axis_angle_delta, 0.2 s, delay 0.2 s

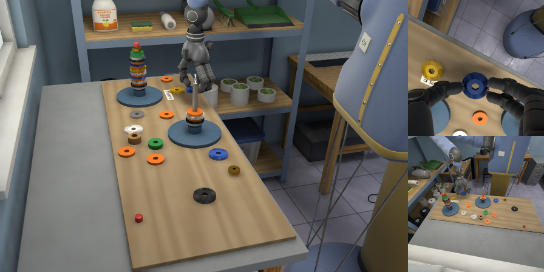R 595 -357 71, 1 1 -100, -54 84 0, 46, tips 0 -37 161, 15 32 160, -15 32 160. Base. Camera 732 974 668, -11 -85 -51, -99 12 2

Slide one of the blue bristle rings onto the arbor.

position: 0.4 4.2 9.4; rotation: -0.03 0.05 -1.00 6.9; gripper: 3.1; thumb: 0.0 0.8 -0.3; index: 0.0 -0.5 -0.1; middle: 0.0 -0.5 -0.1
base: 0.0 0.0 0.0
